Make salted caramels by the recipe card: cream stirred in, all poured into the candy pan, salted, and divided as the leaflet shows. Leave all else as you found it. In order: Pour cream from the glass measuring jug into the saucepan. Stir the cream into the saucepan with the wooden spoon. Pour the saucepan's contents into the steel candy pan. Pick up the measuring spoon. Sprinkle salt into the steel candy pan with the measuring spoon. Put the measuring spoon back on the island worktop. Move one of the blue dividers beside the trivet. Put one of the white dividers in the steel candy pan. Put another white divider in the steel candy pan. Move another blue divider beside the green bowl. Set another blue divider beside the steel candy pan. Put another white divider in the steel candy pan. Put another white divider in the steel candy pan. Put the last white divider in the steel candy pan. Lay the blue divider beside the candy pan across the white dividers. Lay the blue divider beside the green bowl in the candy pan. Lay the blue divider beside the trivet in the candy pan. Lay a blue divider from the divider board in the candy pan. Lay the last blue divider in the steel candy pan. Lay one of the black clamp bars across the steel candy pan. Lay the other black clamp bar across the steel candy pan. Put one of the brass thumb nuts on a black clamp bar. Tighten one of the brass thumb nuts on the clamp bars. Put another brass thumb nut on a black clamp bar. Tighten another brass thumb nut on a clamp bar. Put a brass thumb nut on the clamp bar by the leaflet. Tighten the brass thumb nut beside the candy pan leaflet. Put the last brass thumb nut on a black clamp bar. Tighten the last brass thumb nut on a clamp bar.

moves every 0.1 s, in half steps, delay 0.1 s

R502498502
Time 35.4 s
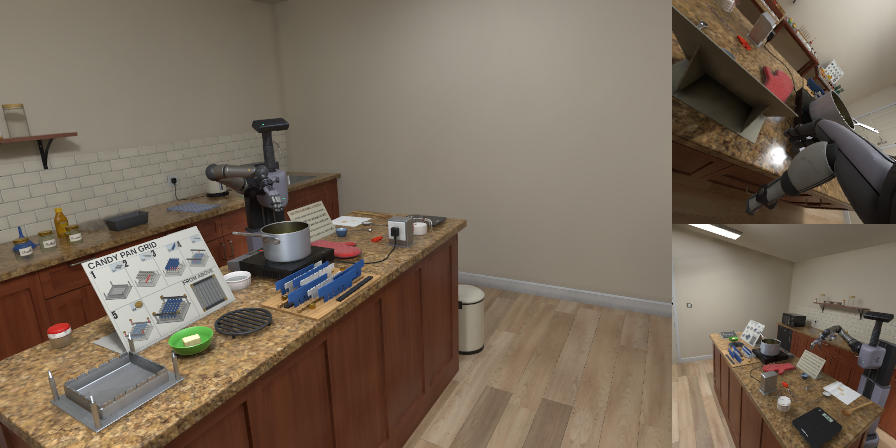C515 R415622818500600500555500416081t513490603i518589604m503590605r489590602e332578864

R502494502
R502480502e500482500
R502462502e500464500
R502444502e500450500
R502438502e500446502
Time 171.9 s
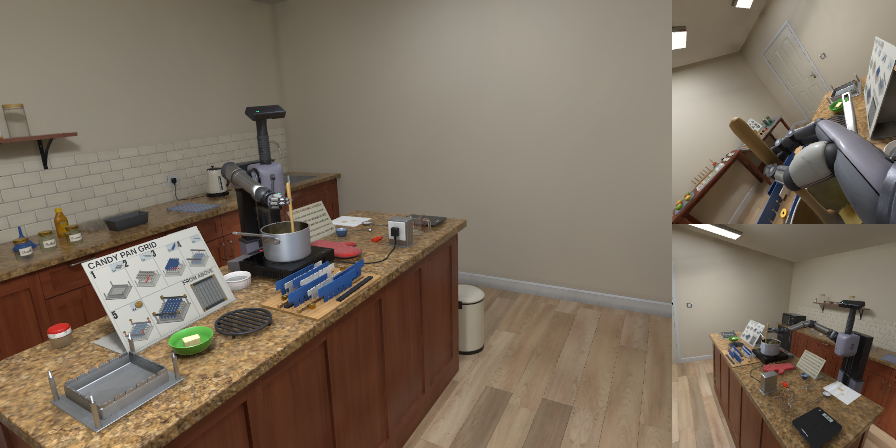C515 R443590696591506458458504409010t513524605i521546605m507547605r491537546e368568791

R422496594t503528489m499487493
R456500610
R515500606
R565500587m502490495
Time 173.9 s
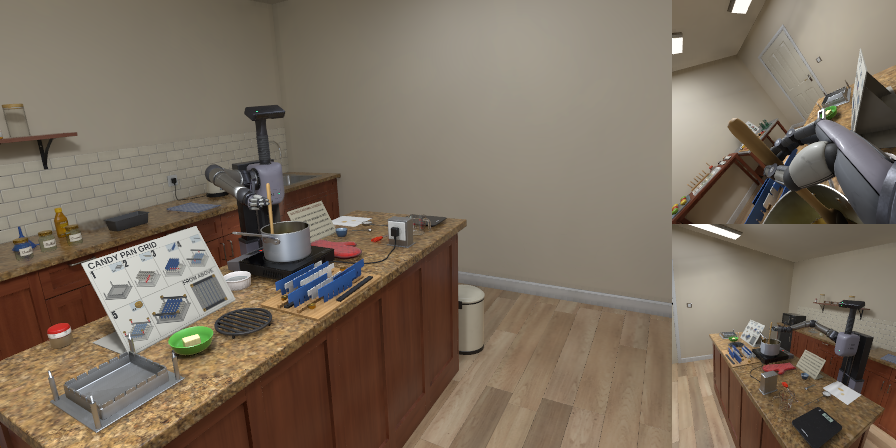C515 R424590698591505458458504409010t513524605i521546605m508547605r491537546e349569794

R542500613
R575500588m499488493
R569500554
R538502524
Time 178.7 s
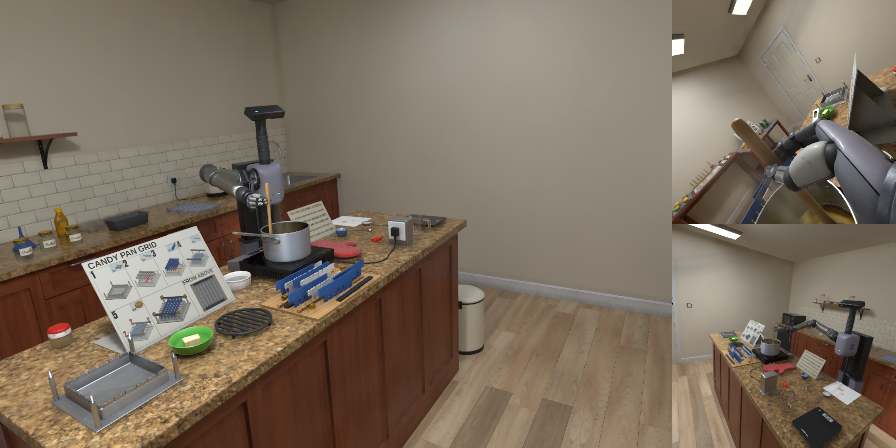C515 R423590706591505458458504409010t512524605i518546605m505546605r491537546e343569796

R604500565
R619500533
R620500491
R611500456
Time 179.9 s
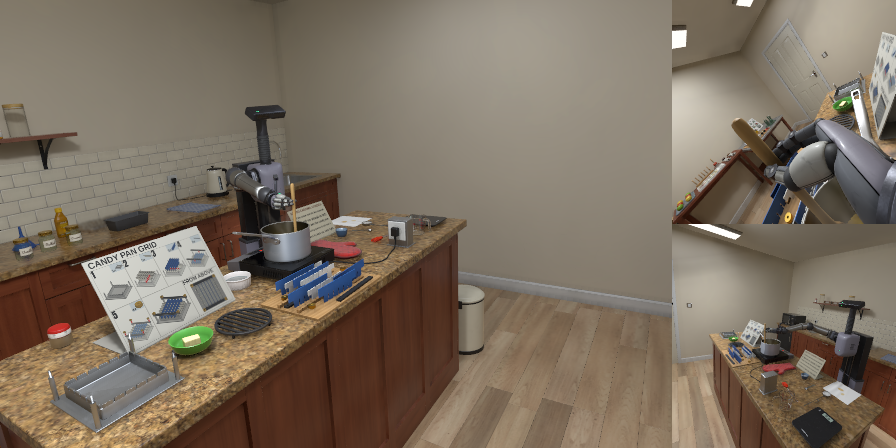C515 R447590690591506459458504409010t512524605i518546605m505546605r491537546e374575789

R388494554
R407496581
R436498606
R471500620
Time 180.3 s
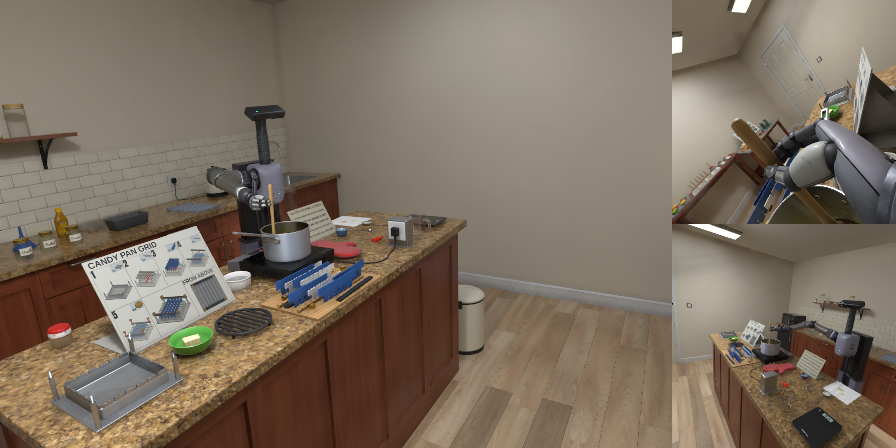C515 R426590696591505458458504409010t512524605i518546605m505546605r491537546e351572792

R520500619
R555500604
R555500566t502528489
R533500532
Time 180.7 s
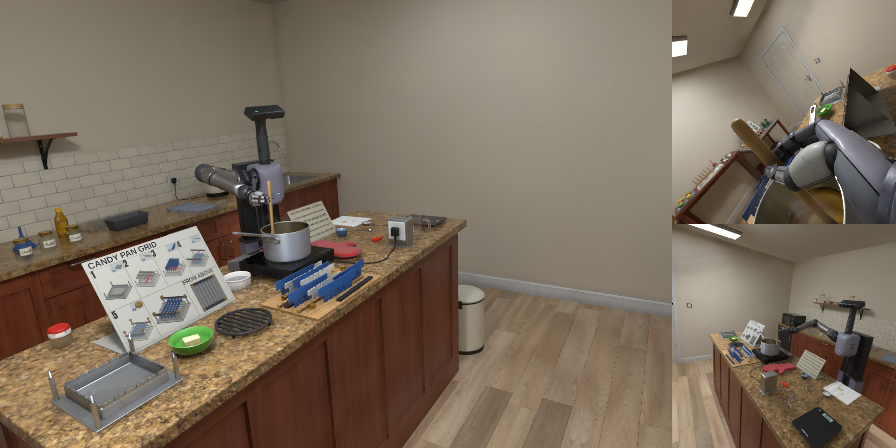C515 R425590717591505458458504409010t512524605i518546605m505546605r491537546e339569798

hold
hold
hold
hold
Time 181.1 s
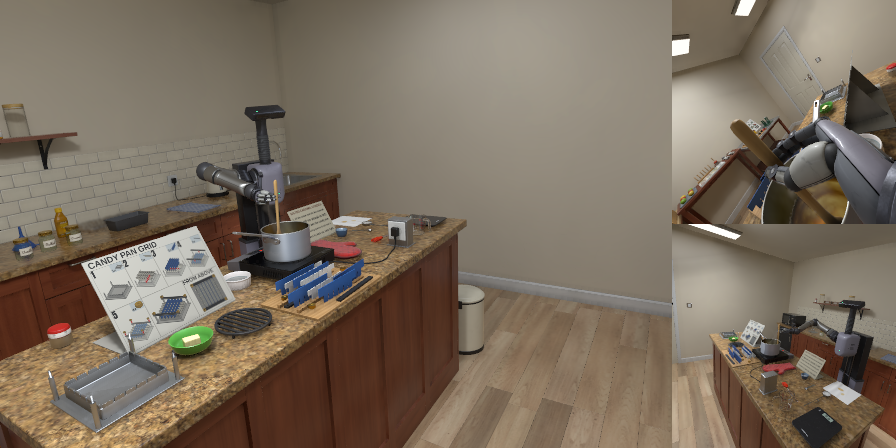C515 R429590720591505458458504409010t511524605i518546605m505547605r491537546e340567798

hold
hold
hold
hold
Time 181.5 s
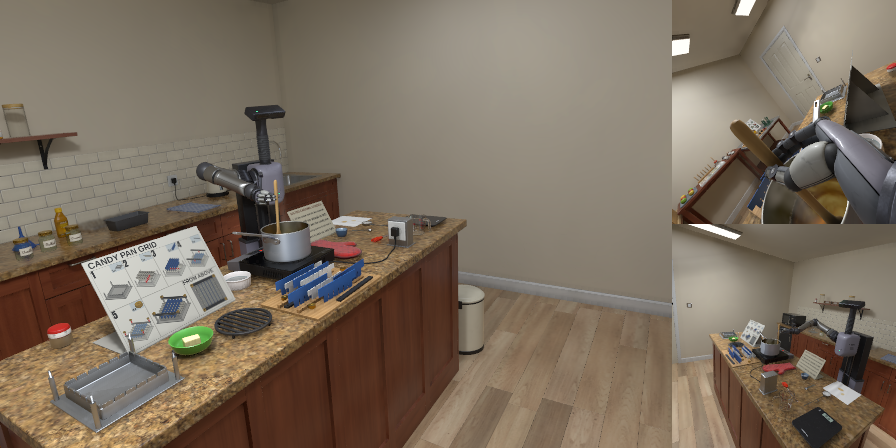C515 R429590720591506458458504409010t511524605i518546605m505547605r491537546e340567798

R469498471
R444496436t504528489m499488494
R450498400
R484498386
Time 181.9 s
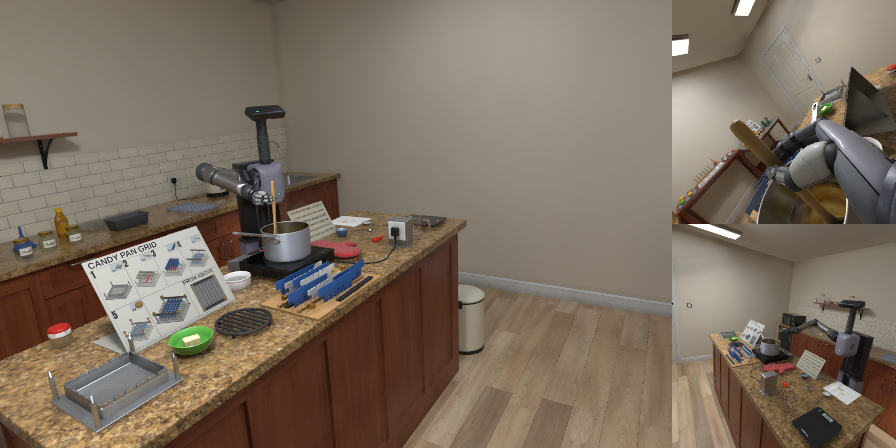C515 R425590715591506458458504409010t511524605i518546605m505547605r491537546e339569798

R532498389
R572498405
R603498437
R620498472
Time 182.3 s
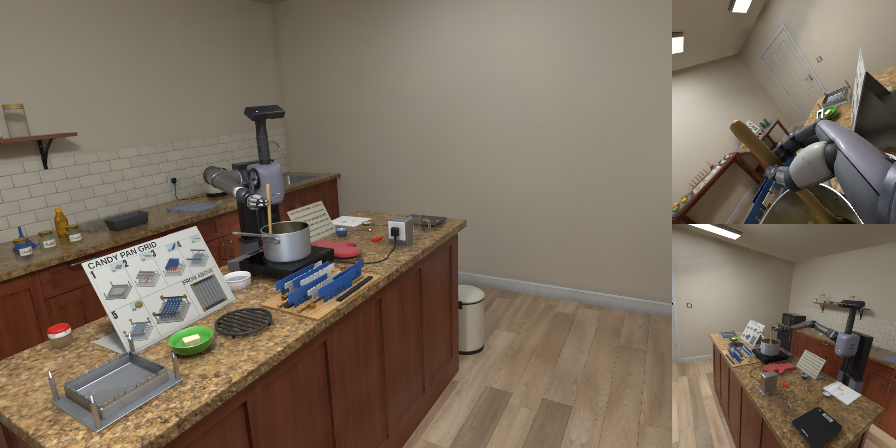C515 R427590695591506459459504409010t511524605i518546605m505547605r491537546e352572792

R621498519
R608496560
R572496596
R534496618
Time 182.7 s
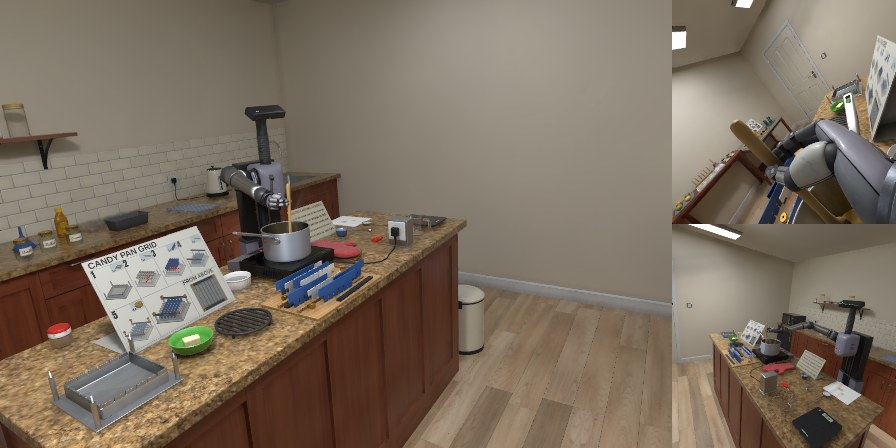C515 R447590695591506459459504409010t511524605i518546605m505547605r491537546e371572790

R485498621
R450498607
R420498568
R409498525
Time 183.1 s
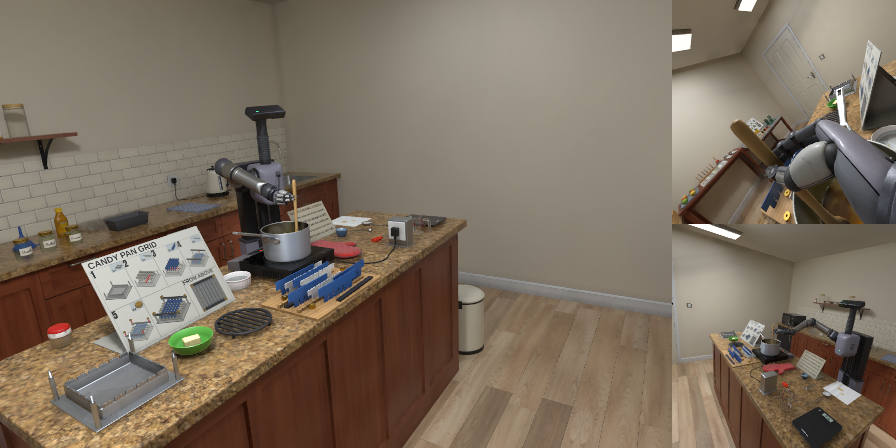C515 R448590715591506458458504409010t511524605i518546605m505547605r491537546e361563794

R437498467
R478498425
R526498404
R558498408
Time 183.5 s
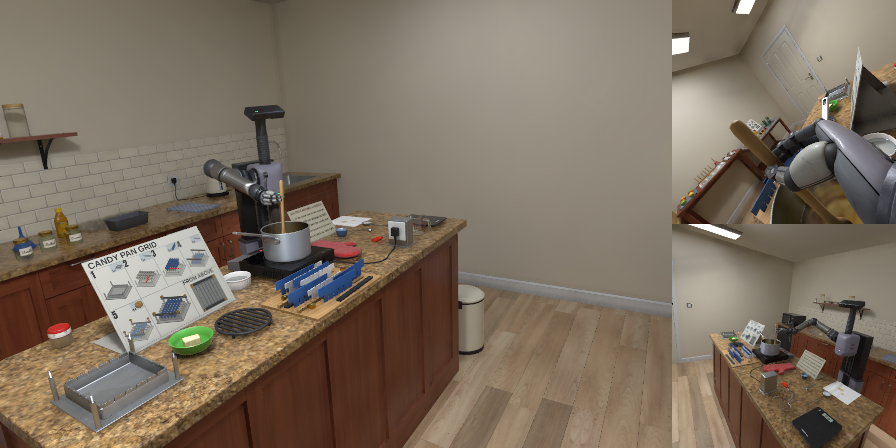C515 R436590712591505458458504409010t511524605i518546605m505547605r491537546e352565795

R580498426
R585498455t505528489i499485493m499487493
R555498512
R510496561
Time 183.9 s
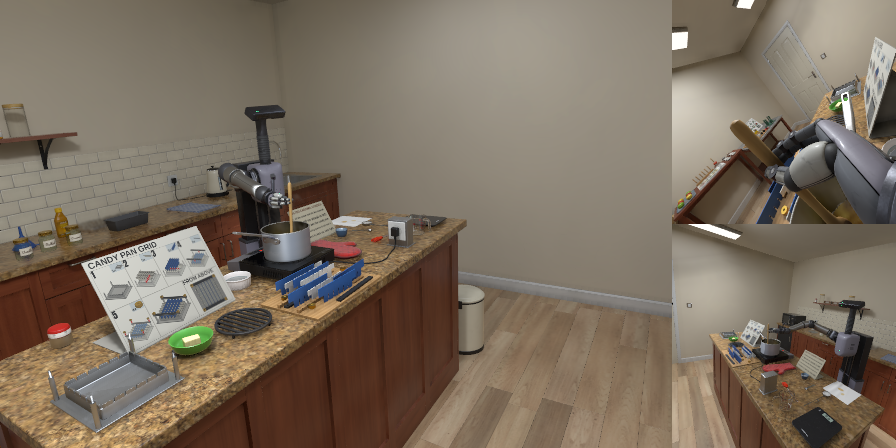C515 R448590697591506459459504409010t511524605i517546605m505547605r491537546e370570791

R451494565i500484492m501490495
R411494539
R398498495
R407500462
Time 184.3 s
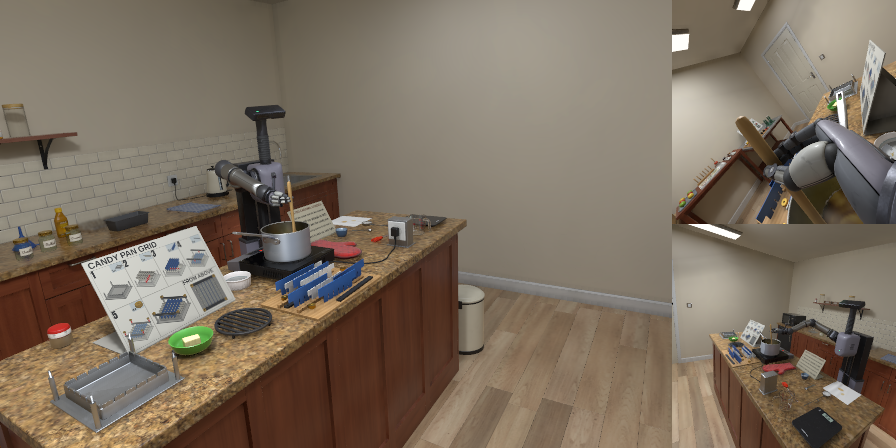C515 R443590706591505458458504409010t513524605i516546605m505545605r491537546e361566792

R447500430t502529488i500483492m499489494
R495498419
R549498451t501529488i499485493
R586500501i497489495m500490494
